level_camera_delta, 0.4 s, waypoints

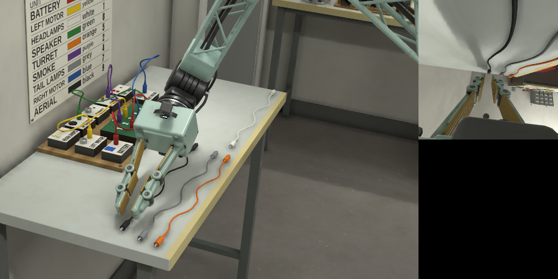R -101 755 1206, -29 47 -84, 94 0 -33, 23. Camera 1577, 3 44 90, 100 -8 0

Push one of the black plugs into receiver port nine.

R499520495490501504477
